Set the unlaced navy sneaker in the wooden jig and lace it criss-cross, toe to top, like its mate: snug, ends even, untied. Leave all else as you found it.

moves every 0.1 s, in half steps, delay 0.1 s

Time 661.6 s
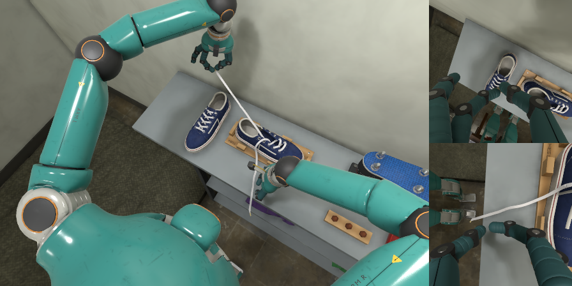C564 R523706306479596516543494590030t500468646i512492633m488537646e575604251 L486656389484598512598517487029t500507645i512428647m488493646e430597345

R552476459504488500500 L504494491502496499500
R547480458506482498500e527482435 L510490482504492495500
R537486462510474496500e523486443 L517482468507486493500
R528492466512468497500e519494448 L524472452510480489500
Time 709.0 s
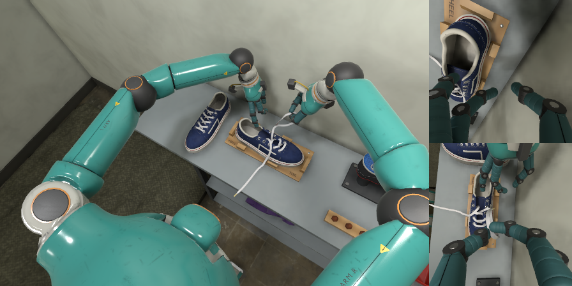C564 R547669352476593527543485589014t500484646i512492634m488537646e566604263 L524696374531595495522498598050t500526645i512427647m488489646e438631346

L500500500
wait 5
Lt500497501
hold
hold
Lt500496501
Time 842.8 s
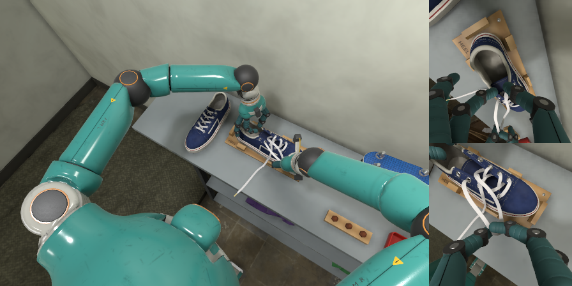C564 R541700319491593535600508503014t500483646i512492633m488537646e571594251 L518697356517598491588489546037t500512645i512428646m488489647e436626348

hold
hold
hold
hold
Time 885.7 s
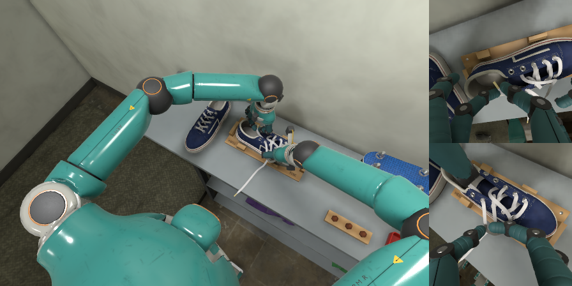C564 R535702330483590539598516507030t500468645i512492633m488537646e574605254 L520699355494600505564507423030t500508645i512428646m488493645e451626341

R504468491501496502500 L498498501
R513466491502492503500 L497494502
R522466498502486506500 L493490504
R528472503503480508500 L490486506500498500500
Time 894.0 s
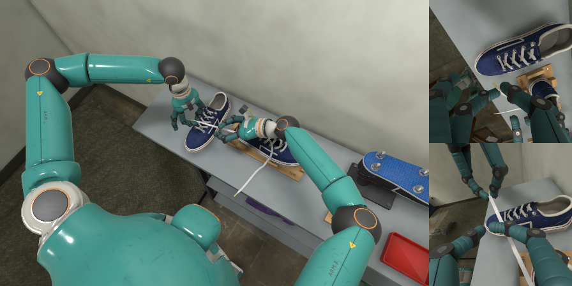C564 R490691352419549532547522585030t500468645i512492633m488537646e562648265 L465687360510599495586494551030t500508645i512428646m488493645e388612349

R500500500
hold
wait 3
R499504506502502496500
R500508512506504494500
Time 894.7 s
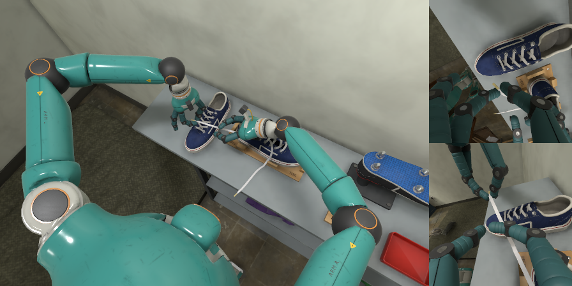C564 R490691352419549533548522585030t500468645i512492633m488537646e562648265 L465687360509599495586494551030t500508645i512428646m488493645e388612349

R499516517506506491500
R498522520505506492500
R496522519504504495500
R495522518
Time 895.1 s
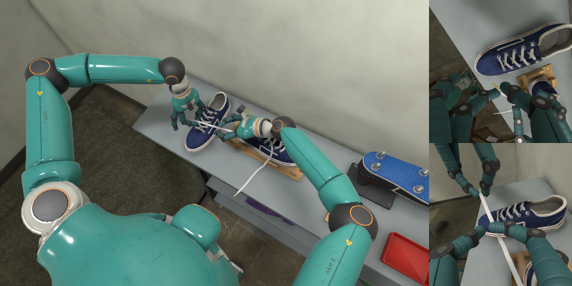C564 R490695356423552537551516584030t500468645i512492633m488537646e560648266 L465687360509599495586494551030t500508645i512428646m488493645e388612349

R495516515
R498510508
R499506503
hold
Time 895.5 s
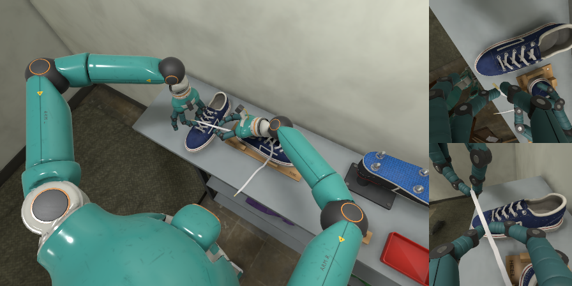C564 R489698358423552538552515584030t500468645i512492633m488537646e557650268 L465687360509599495586494551030t500508645i512428646m488493645e388612349

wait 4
Rt500503501
hold
Rt500503501
Rt500505501
Rt500505500
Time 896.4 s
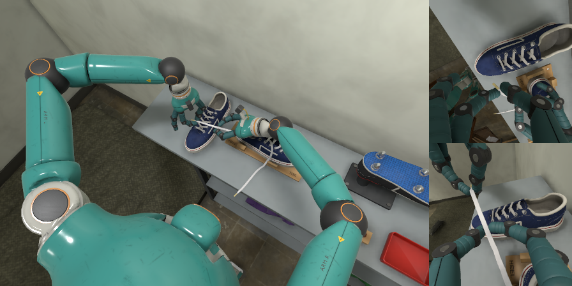C564 R489698358423552538552515584027t500471646i512492633m488537646e557650268 L465687360509599495586494551030t500508645i512428646m488493645e388612349

Rt500506500
Rt500506500
Rt500506500
Rt500506499
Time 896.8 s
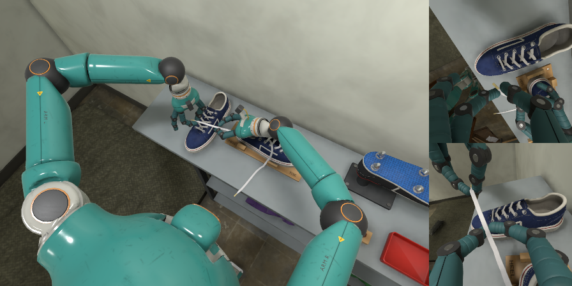C564 R489698358423552538552515584020t500478646i512492633m488537646e557650268 L465687360509599495586494551030t500508645i512428646m488493645e388612349

Rt500506499
hold
hold
Lt500505500m500495501
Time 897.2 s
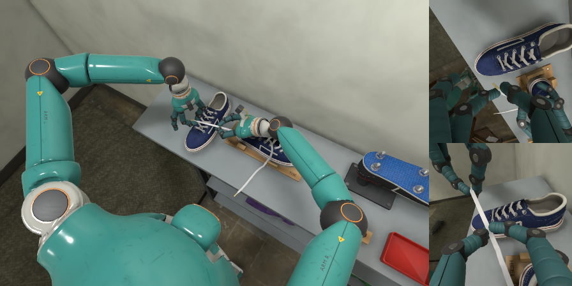C564 R489698358423552538552515584014t500483646i512492633m488537646e557650268 L465687360509599495586494551030t500508645i512428646m488493645e388612349

hold
Lt500504501
hold
hold
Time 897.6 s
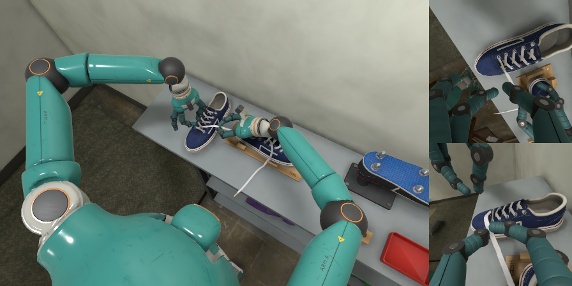C564 R489698358423552538552515584014t500484646i512492633m488537646e557650268 L465687360509599495586494551037t500512645i512428646m488489646e388612349

hold
hold
hold
hold
R504492500501500497500 L498498501
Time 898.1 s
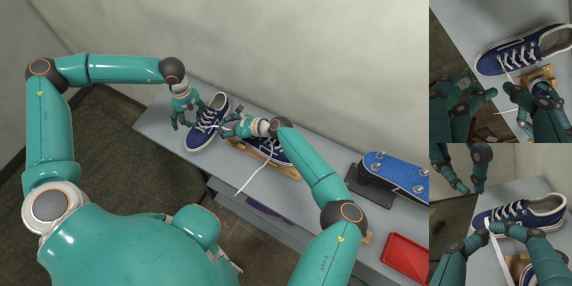C564 R489698358423552538552515584014t500484646i512492633m488537646e557650268 L465687360509599495586494551037t500512646i512428646m488488646e388612349

R508482497501498494500 L497496502
R515466493502498492500e518462498 L493490504
R522458490502496489500e526450496 L492488505
R533444488505494485500e530440491 L492484505
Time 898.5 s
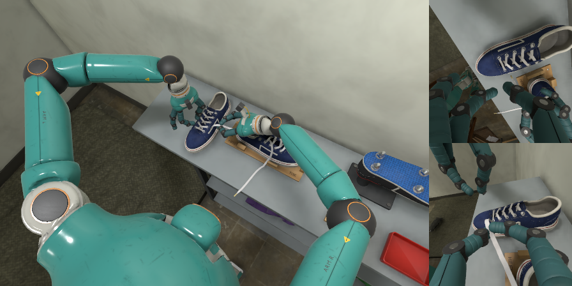C564 R492691357426556537551511585014t500484646i512492633m488537646e561643267 L464685361510599495586494551037t500512646i512428646m488488646e387611348

R542440488505494482500e532436487 L492486505
R554434492507494481500e530432483 L493484507
R564440492506492480500 L493490504
R574448498506492480500 L495490503
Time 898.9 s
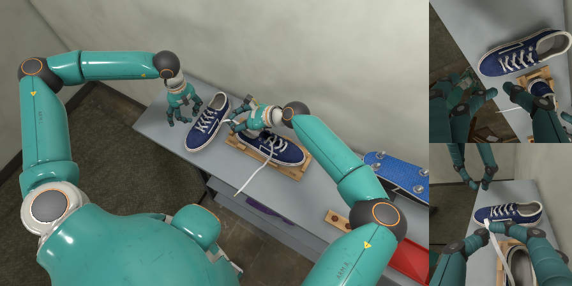C564 R504678355432564537548500588014t500484646i512492633m488537646e567629264 L462683362510599495586494551037t500512646i512428646m488488646e385610347

R583456504506492480500 L498492501
R588468508505492482500 L500496500
R587474511505494485500 L500496500
R579482509503494486500
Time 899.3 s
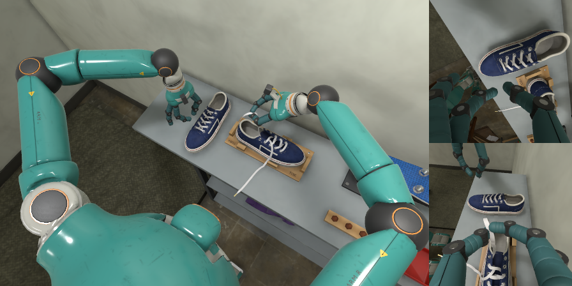C564 R522671356439571536543490590014t500484646i512492633m488537646e570624262 L462681362509599495586494551037t500512646i512428646m488488646e385610347

R568482506502494489500 L501496502500498500500
R555484505502496492500e500482500 L508498502499494498500
R544486503502498492500e502482499 L517500504499492498500
R533490500e501490497 L525502506499486498500
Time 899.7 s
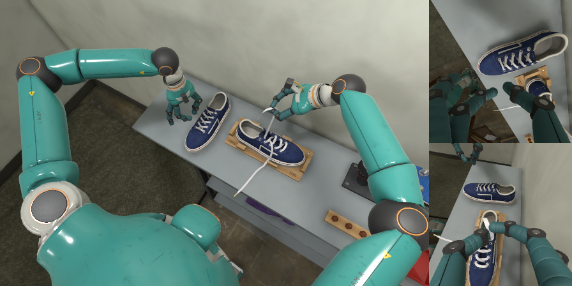C564 R535668357444575535539486591014t500484646i512492633m488537646e570621262 L463681362510599495584494554037t500512646i512428646m488488646e386610348

R525494498501498494500 L533504510500480496500
R520502502502496492500 L544508513497474495500
R519514507501494487500 L552510514497470495500
R519522511502494485500 L559510515496468493500
